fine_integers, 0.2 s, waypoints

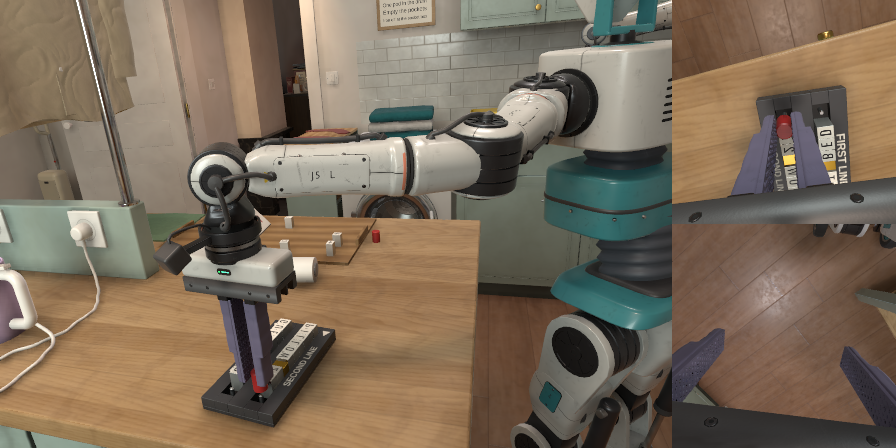R 374 -343 174, 0 0 -100, 0 100 0, 128. L -14 794 64, 0 0 -100, 77 64 0, 17. Base. Camera -518 904 433, 85 -41 -34, -46 -89 -8
37376,-34297,17401,-6,-31415,-2,12800,-1382,79434,6404,-13391,-28412,70,1661,0,0,0

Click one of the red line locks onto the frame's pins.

37372,-34291,17404,-7,-31414,1,12800,-1320,79512,5404,-13397,-28415,58,0,1,-3,2
